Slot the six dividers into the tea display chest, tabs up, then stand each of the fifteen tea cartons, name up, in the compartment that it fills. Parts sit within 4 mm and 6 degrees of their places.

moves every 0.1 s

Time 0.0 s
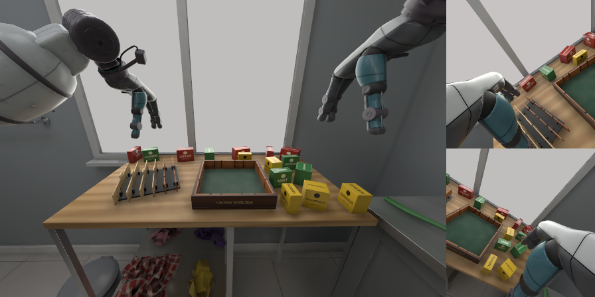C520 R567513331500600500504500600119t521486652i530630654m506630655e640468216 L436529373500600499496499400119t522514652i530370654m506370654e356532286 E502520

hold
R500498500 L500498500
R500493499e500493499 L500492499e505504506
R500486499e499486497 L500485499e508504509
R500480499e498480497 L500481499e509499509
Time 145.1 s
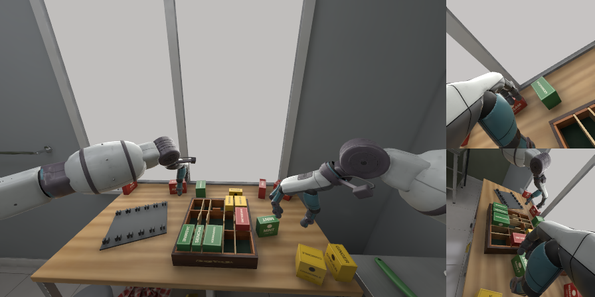C520 R553590341499600501417499555052t521522653i530594655m505595654e661556257 L450606405498600500504500400092t521498653i530386655m505386654e366556301 E502520

hold
hold
R504500496500498500500t500498500i500502500m500502500 L499499502t500497500i500502500m500503500
R509500491500496500500t500494500i500506500m500506500 L496500508500499500500t500494500i500506500m500506500
R520501481500492500500t500491500i500509500m500509500 L490501520500498500500t500491500i500509500m500509500
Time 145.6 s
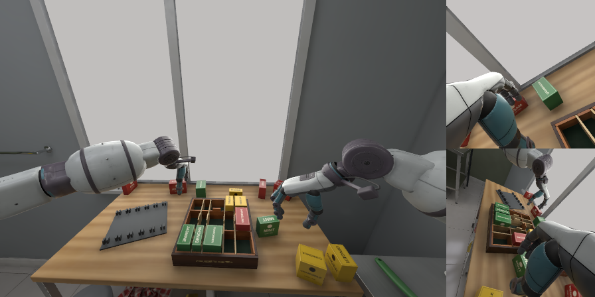C520 R554590339499600501415499553057t521519653i530597655m505597654e662556254 L449606407498600500505500400087t521496653i530388655m505389654e366556301 E502520

R529503473500489500500t500489500i500510500m500510500 L484501531500497499500t500490500i500510500m500505500
R530512472500488500500t500489500i500511500m500510500 L479502541500496499500t500496500i500505500m500505500e514500512
R524524477500490500500t500490500i500510500m500510500 L477504547500495499500t500496500i500504500m500505500e519498516
R514536487499494500500 L478508544500496499500t500499500i500501500m500501500
R505542496 L483512535500497499500t501493500i500505500m500502500
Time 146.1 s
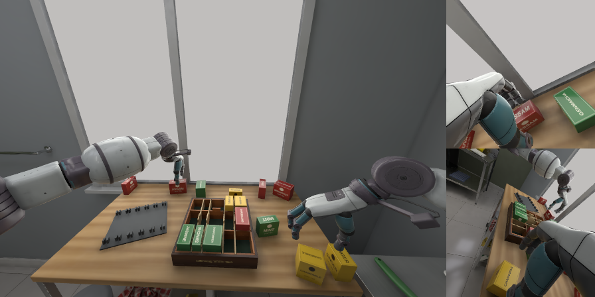C520 R567600328499600502407499538088t521504653i530613655m505613654e668557238 L439608427500600498512498401069t521487653i530398655m505397654e374557308 E502520

R500533500 L489510521501498500500t500499500i500501500
R499518500 L495506509t500497500i500503500m500503500
R500507499 L499502501t500502500i500499500m500501500
L500500499
Li500498500
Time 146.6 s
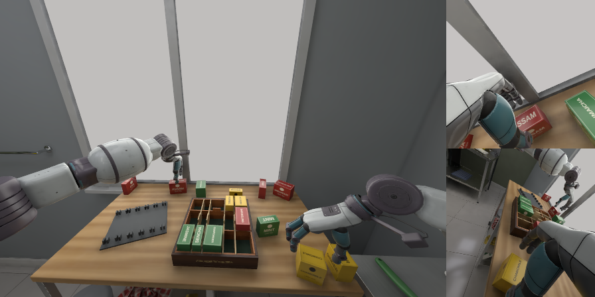C520 R567609328499600501407499537090t521503653i530613655m505614654e668559237 L436611433500600499513499401065t522485653i530400655m505399654e377558310 E502520

hold
hold
hold
R499502500t500505500i500497500m500496500
R499506501t500508500i500493500m500493500
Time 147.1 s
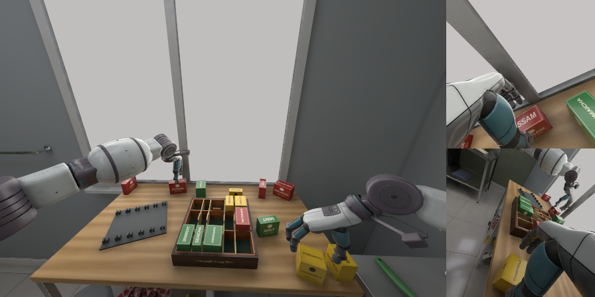C520 R567610328499600501407499537088t521504653i530613655m505613654e668559237 L436611433500600499513499401066t522485653i530399655m505399654e376558310 E502520

R499512502t500511500i500490500m500490500
R500516502t500511500i500490500m500490500
R500514500t500511500i500490500m500489500
R500508500501500499500t501500500i499500500m501500500e500499500
R500503500t501504500i500498500m500501500e500498500
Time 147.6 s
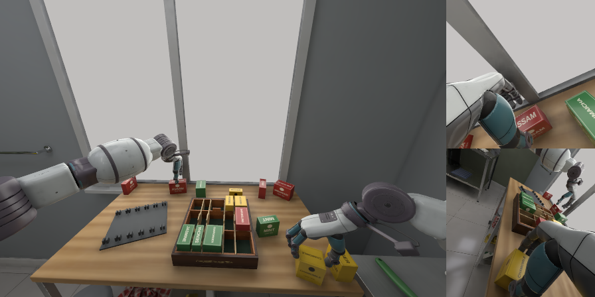C520 R566616328500600501407499537065t521515653i530601655m506601655e667560238 L436611433500600499513499401066t522485653i530399655m505399654e376558310 E502520

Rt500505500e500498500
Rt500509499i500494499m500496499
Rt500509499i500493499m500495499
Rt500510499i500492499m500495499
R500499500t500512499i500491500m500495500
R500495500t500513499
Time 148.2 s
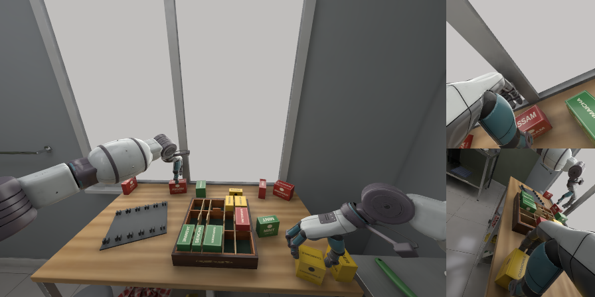C520 R566616328500600501407500537063t521517653i530600654m506601654e668560238 L436611433500600499513499401066t522485653i530399655m505399654e377558310 E502520

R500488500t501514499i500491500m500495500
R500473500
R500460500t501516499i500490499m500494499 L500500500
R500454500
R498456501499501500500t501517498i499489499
